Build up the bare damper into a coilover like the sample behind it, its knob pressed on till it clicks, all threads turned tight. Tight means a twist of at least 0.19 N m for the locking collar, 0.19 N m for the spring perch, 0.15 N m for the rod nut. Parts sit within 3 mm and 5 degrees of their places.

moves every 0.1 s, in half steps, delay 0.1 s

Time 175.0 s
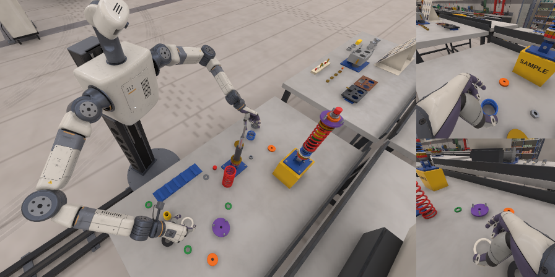C553 R481736306531580552586500449046t515504624i515588625m506543575r490540566l478539560e371664302 L575728442515577438403500476046t515495624i515412625m506457575r490460566l479461560e501662533

R496508501498498500500
hold
hold
L500500498
hold
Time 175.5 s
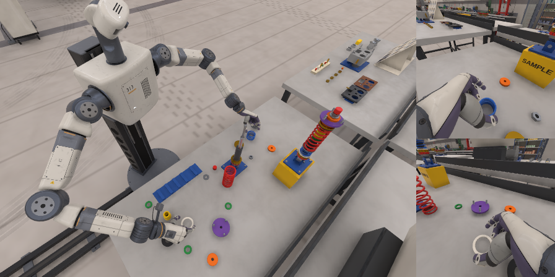C553 R481738306530580552587500451046t515504624i515588625m506543575r490540566l478539560e371666303 L575730441517577438404500473046t515495624i515412625m506457575r490460566l479461560e501666530

R500502500
R500518500e506506501
R500534500e511518505
R500542500e510524508
R500536500
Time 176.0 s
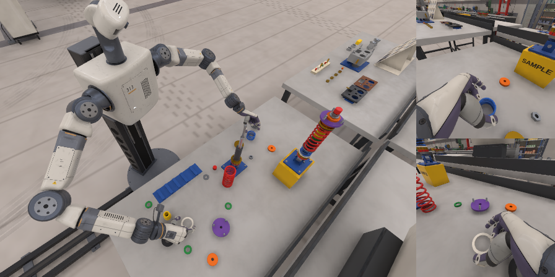C553 R481743306530580552587500451046t515504624i515588625m506543575r490540566l478539560e372669304 L575730441517577438404500473046t515495624i515412625m506457575r490460566l479461560e501666530

R500522500
hold
Rt499501500
Rt499506500i500494500
hold
Ri499494500
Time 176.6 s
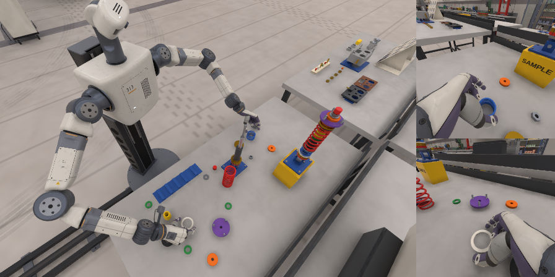C553 R481745306530580552587500451044t517506624i516586625m506543575r490540566l478539560e373671305 L575730441517577438404500473046t515495624i515412625m506457575r490460566l479461560e501666530

Rt498505500i499494500
Ri499494500
Rt499504500
Rt499504500i500495500
Rt499504500i500495500
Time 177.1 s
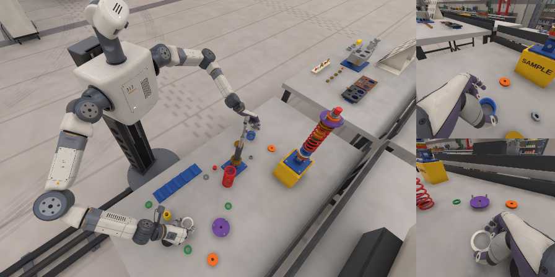C553 R481745306530580552587500451034t516512624i515578625m506543575r490540566l478539560e373671305 L575730441517577438404500473046t515495624i515412625m506457575r490460566l479461560e501666530

Rt499504500i500495500
Rt499502500i500498500
Rt499506500i500495500m500500498r500500499l501500499
Rt499507499i500493499m500500497r500500497l501500497
Rt499508499i500492499m500500497
Rt499508499i501491499m500500497r500500497l500500497
Rt499508499i501492499m500500497r500500497l500500498
Rt499509499i501492499m500500497r500500497l500500498
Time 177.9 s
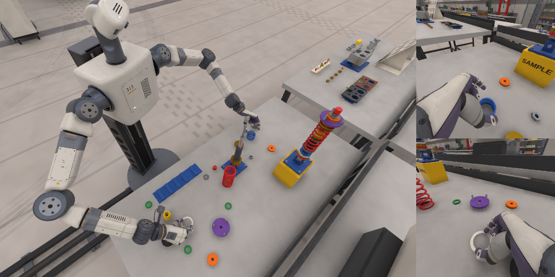C553 R481745306530580552587500451026t517517624i516572625m506543570r490540562l479539556e373671305 L575729441517577438404500473046t515495624i515412625m506457575r490460566l479461560e501666530

Rt499510499m500500497r500500497l501501498
Rm500500497r500500497l501501498
R499492504
R503474507500502500500t499508499i500493499m500500497r500501498l500500498
R513450515500504500500t499507499i500493499
R521434525500510500500t500505499i500495499m500501498l500501499
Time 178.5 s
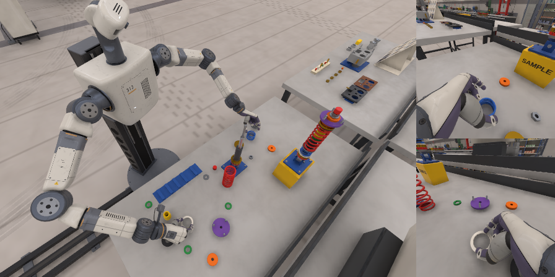C553 R481742307530580552587500450025t516518624i515572625m506544565r491540558l479540552e372669304 L575730441517577438404500473046t515495624i515412625m506457575r490460566l479461560e501666530

R527430537502512500500t500502500i501498500m500501500r499502500l500501500
R530434541502514500500m500500502r499501501l500500501
R532438542502514500500m500500503r500500502l500499502
R537430547502516498500i500498499
R542416558502520498500m500500502
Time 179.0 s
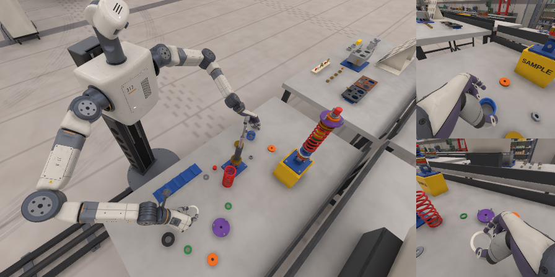C553 R488726315535580549581500441026t515518624i516572626m506544566r490541559l478540553e373662301 L575730441517577438404500473046t515495624i515412625m506457575r490460566l479461560e501666530

R551400566500526498500r500500501
R556394572500528498500l500500501
R558394572500526498500i500497500
R558396572502524498500t500503500
R556398572502524498500t500504500i500496500m500500499r500500499l501500499
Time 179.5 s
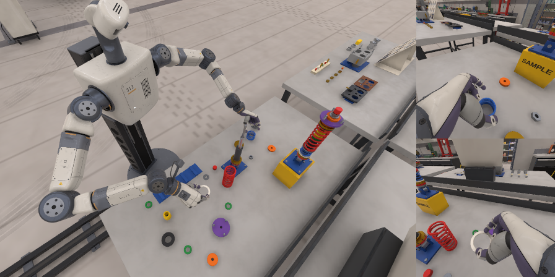C553 R502700333547578541566500425026t515517624i515572625m506544568r490541560l478540555e385671304 L575730441517577438404500473046t515495624i515412625m506457575r490460566l479461560e501666530

R555400574502526500500t500505499i500495499r500501499l501501499
R557400576500524500500m500500498r500501498l500501498e636508526
R557400576500524500500e644494534
R559400576500524498500m500501498e648480543
R559400576500524498500r499500499
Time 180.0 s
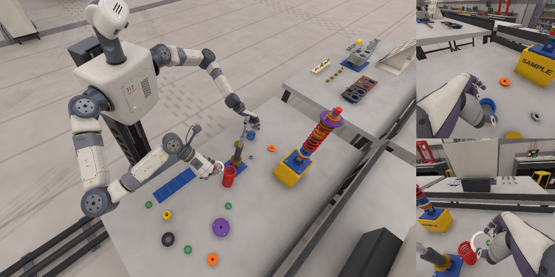C553 R515677349554578532551500414026t515517624i515572625m506544566r490542558l478541553e410673309 L575730441517577438404500473046t515495624i515412625m506457575r490460566l479461560e501666530

R559404578500522500500
R560404579500522500500
R564406584500520500500e628426577
R565410584500520500500e610390567
R565424586500516500500e588368556
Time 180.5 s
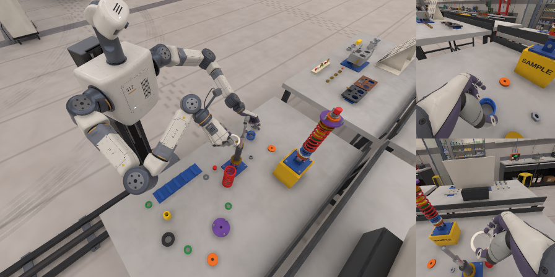C553 R530654368560577522534500406026t515517624i515572625m506545565r490542558l478541553e445662325 L575730441517577438404500473046t515495624i515412625m506457575r490460566l479461560e501666530

R564444582500512498500e568374556
R551490566e542414544
R534540540500502498500e518470522
R517584516e501522504
R505608503500500500500e493552496
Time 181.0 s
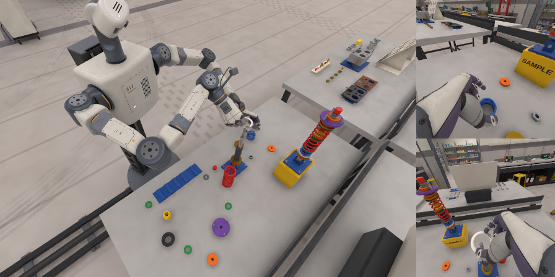C553 R542650384562577517527500404026t515517624i515572625m506545565r490542558l478541553e459639336 L575730441517577438404500473046t515495624i515412625m506457575r490460566l479461560e501666530

R502616500e489562495
R498620502e485564495
R498618502e484564499
R500616500
R500602498
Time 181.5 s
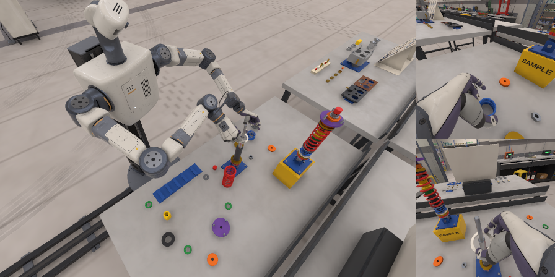C553 R543678384562577517527500404026t515517624i515572625m506545565r490542558l478541553e457652336 L575729441517577438404500473046t515495624i515412625m506457575r490460566l479461560e501666530

R500580498
R500548500
hold
hold
R500500500
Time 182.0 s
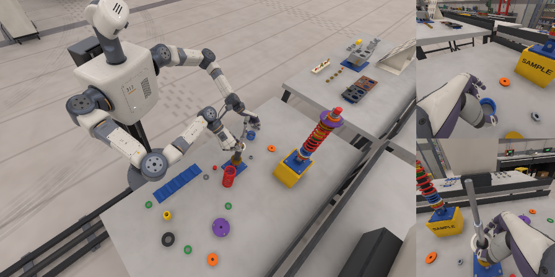C553 R543692384562577517527500404026t515517624i515572625m506545565r490542558l478541553e454662337 L575730441517577438404500473046t515495624i515412625m506457575r490460566l479461560e501666530

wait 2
R500506500
R500514500
R502532500
R502550500
R500572500
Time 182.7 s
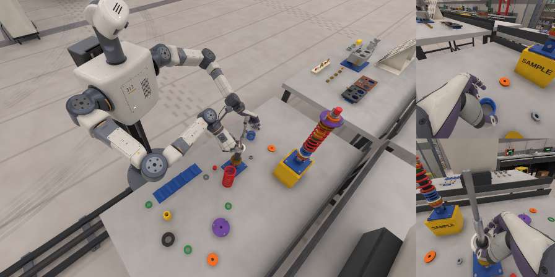C553 R543696384562577517527500404026t515517624i515572625m506545565r490542558l478541553e454664337 L575730441517577438404500473046t515495624i515412625m506457575r490460566l479461560e501666530

R498586500
R500588500e487536512
R500584500e491532512
R500564500e494524511
R498544500e494518507
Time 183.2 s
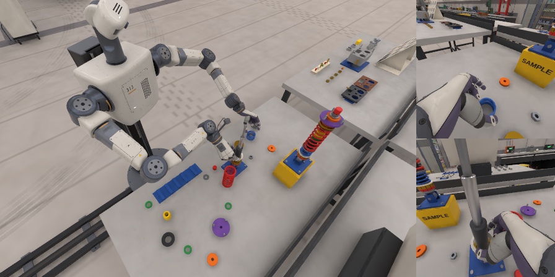C553 R543718384562577517527500404026t515517624i515572625m506545565r490542558l478541553e450674340 L575730441517577438404500473046t515495624i515412625m506457575r490460566l479461560e501667530

R500524500
R500520500
hold
R500504500
hold
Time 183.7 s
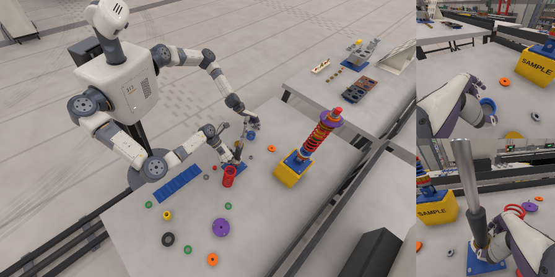C553 R543722384562577517527500404026t515517624i515572625m506545565r490542558l478541553e450675341 L575730441517577438404500473046t515495624i515412625m506457575r490460566l479461560e501666530

hold
Rt500504500i501497500
Rt500497501i500506501m500499501
Rt500485502i500518502m500499504r500500502l501500501
Rt500476500i500530499m500500506r501498503
Rt500477498m500500506r500499506l501497504
Rt500485497i500514497m500500506l500499503
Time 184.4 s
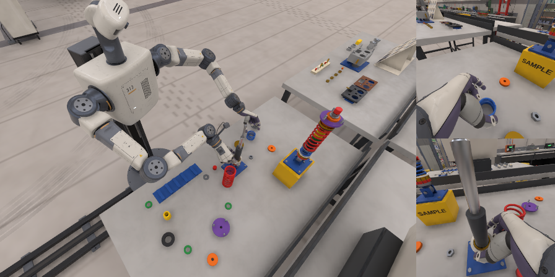C553 R543722384562577517527500404049t515504626i515591627m506544568r490541559l479541553e450675341 L575730441517577438404500473046t515495624i515412625m506457575r490460566l479461560e501666530

Rt500492498i500506498r500500504
Rl500500502
Rr500500502l501499503
hold
R498496500r500500501 L500502500
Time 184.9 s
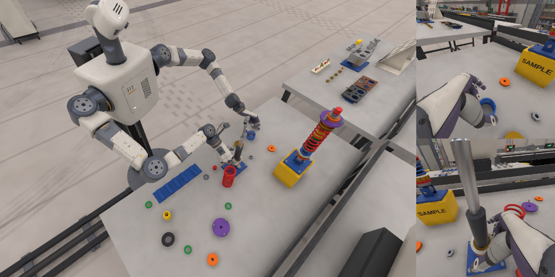C553 R543722384562577517527500404072t515488623i515606623m506544574r490540565l479539559e450675341 L575730441517577438404500473046t515495624i515412625m506457575r490460566l479461560e501666530

R494480499 L500514500
R487458495 L500528500
R481438494e498474473 L500538500
R474428488t500510501i500490502e495472468 L498540498
R469434473t500516500i500482497e485470456 L500536500
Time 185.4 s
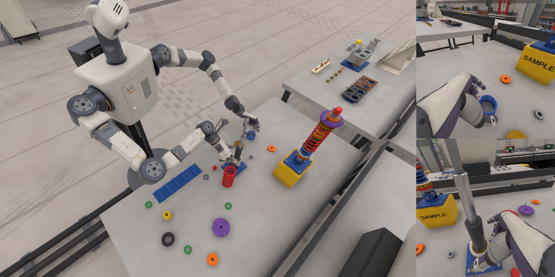C553 R539711383562576517527500404068t515491623i515603624m506544574r490540566l479539559e449671337 L575736441517577438404500473046t515495624i515412625m506457575r490460566l479461560e501670529

R462450449t500515497i500483496e469478444 L498528500t500495500i500506500
R453472418t499512491i500486486e445482424 L500518500
R444492393502502502500t500513484i501488486e424488416 Lt500495500i500505500
R436512380t501511486e409488412 Lt500495500i500505500
R437526378500502502500t500505492e401490421 Li500505500
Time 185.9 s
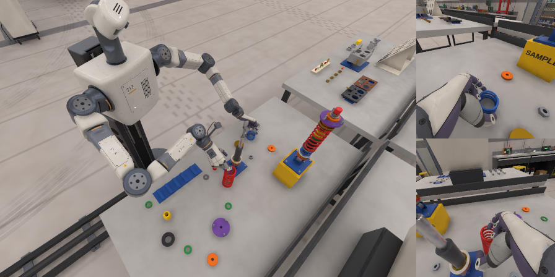C553 R528705363562577517526500403030t516515609i516576609m506544574r490540566l479539559e435667319 L575740441517577438404500473036t515489624i515419625m506457575r490460566l479461560e500672527

R435538377499502504500t500503497i500499499e397490430 Lt500496500i500505500
R437542378499504504500e396490440 Lt500496500i500505500
R437546378499504504500e397488449 Lt500498500i500502500
R438548380e399484457 Lt500494500i500506500m500500497r500500498l500499498
R438550382500504502500e403484466 Li501507499r500500497l500500497
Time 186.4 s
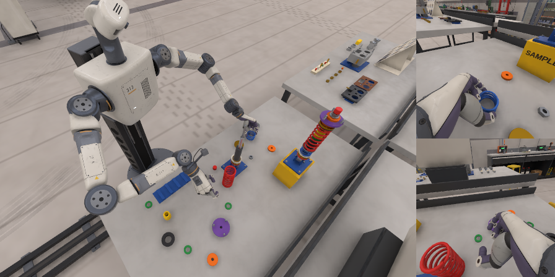C553 R514714336560579515524500403027t516518606i516576608m506544574r490540566l479539559e415665306 L575740441517577438404500473033t515487624i515422625m506457574r490460566l479461560e500672528

R440552382499504504500e411486474 Lt501492499i501508499m500500497
R439554384499504504500e418488482 Lt501492499i501508499m500500497r500500497l501500497
R438556380497504503500e425484486 Lm500500497r500500497
R438556382499504504500e433484489 Lm500500497r500500497l501499498
R439556384499504504500e444488494 Lm500500497r500500497l500500498
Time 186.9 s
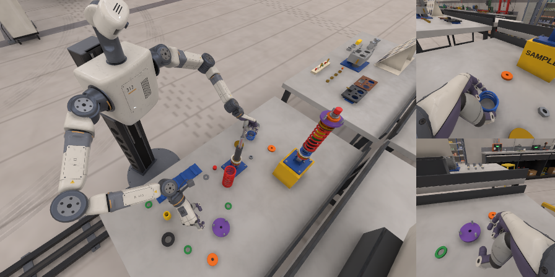C553 R499727307558580513521500402027t516518606i516576608m506544574r490540566l479539559e393661300 L575740441517577438404500473032t515486624i515423625m506457569r490460561l479461555e500672527

R443556387e451494497
R446554394500504502500e466494499 Lm500500497r499499498l500499498
R457542417500502502500
R470530442500502502500
R484514470 Lm500499499r500499499l500499500
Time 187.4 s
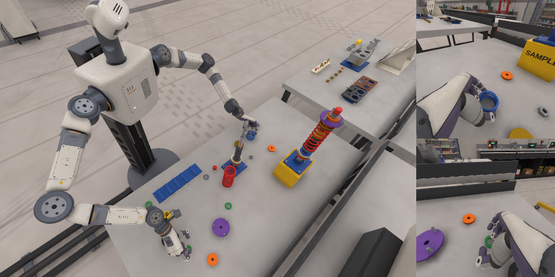C553 R485740281557582511519500402027t516518606i516576608m506544574r490540566l479539559e382660299 L575740441517577438404500473032t515486624i515423625m507456565r490459558l479459552e500672527

hold
hold
hold
L498478498
L495456493
L493432486500504500500
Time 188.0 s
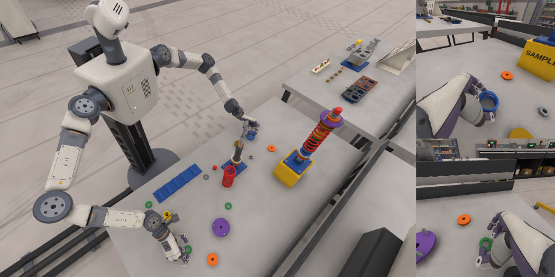C553 R485741280557582511519500402027t516518606i516576608m506544574r490540566l479539559e382660299 L575739441517577438404500473032t515486624i515423625m506456564r490459558l478459552e500672528

L487420477500506500500e512460513
L481402465500508500500e514456511
L475386454500510500500e517454506
L473376447500512500500e518458502
L471372445500514500500e519462496
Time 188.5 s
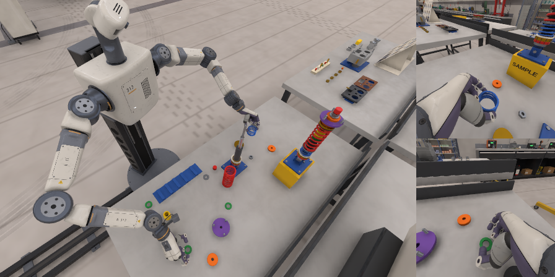C553 R485741280557582511519500402027t516518606i516576608m506544574r490540566l479539559e382660299 L571715433513577437402500479032t515486624i515423625m506456564r490459558l478459552e504661530

L469372444500514500500e521468490
R500500500 L469370444500514500500e524470483
L470372442500514500500e528472475
L470372442500512500500e532474468
L468372440500512500500e536474459
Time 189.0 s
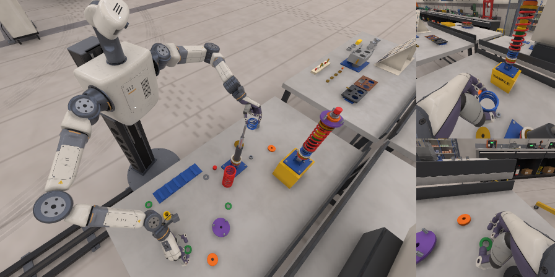C553 R485741280557582511519500402027t516518606i516576608m506544574r490540566l479539559e382660299 L564687421507577436401500489032t515486624i515423625m506456564r490459558l478459552e509655527

L468374440500514500500e537474451
L468374440500514500500e539470443
L467376437500514502500e540464437
L465378435498512502500
L463384428498512500500
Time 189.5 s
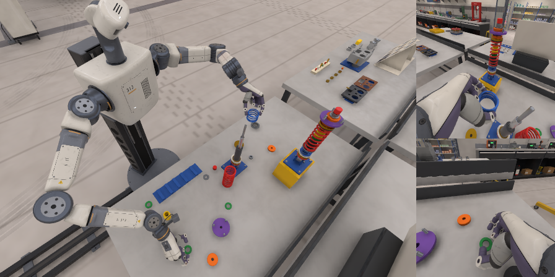C553 R485741280557582511519500402027t516518606i516576608m506544574r490540566l479539559e382660299 L556656406500577436400500500032t515486624i515423625m506456564r490459558l478459552e518647515

L460412424500510500500
L456448421500508500500
L465510437
L478562460500502500500
L491602484e492546508
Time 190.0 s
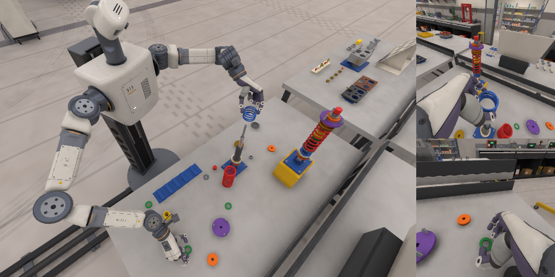C553 R485741280557582511519500402027t516518606i516576608m506544574r490540566l479539559e382660299 L546641387495577436400500507032t515486624i515423625m506456564r490459558l478459552e525643495

L497616495e487552522
L500624500e484554527
L500622500e482556525
L500622500e481554520
L500618500e480554516
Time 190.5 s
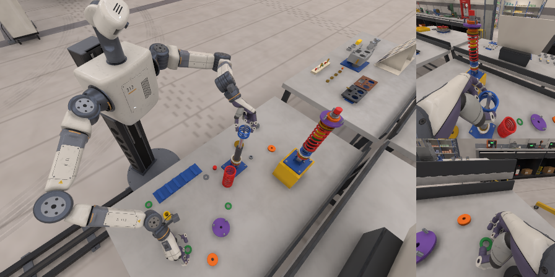C553 R485741280557582511519500402027t516518606i516576608m506544574r490540566l479539559e382660299 L545666386495577436400500508032t515486624i515423625m506456564r490459558l478459552e522654499

L500594502e483542513
L500568502e488530508
L500534502
hold
hold
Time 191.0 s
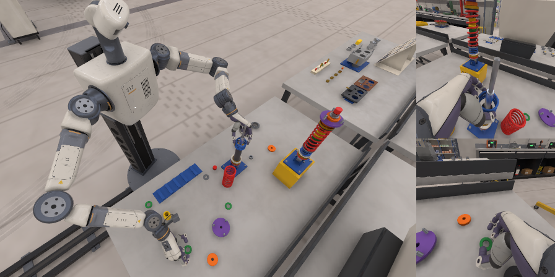C553 R485741280557582511519500402027t516518606i516576608m506544574r490540566l479539559e382660299 L545688386495577436400500508032t515486624i515423625m506456564r490459558l478459552e519663502

hold
hold
hold
L500498498
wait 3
L500518500
